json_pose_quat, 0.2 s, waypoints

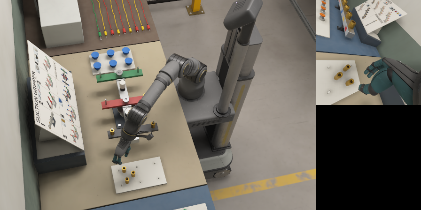R 488 409 926, -1 0 -100, 80 60 0, 28, tips 12 19 105, 20 60 106, 5 60 105. Base. Camera 602 1211 2491, -17 -54 -82, -97 23 5
{"arm": {"position": [0.488, 0.409, 0.926], "rotation": [0.003, -0.447, -0.895, 0.000], "gripper": 0.028, "thumb": [0.012, 0.019, 0.105], "index": [0.020, 0.060, 0.106], "middle": [0.005, 0.060, 0.105]}, "base": [0.000, 0.000, 0.000]}

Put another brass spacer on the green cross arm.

{"arm": {"position": [0.486, 0.420, 0.890], "rotation": [0.001, -0.483, -0.876, 0.000]}}
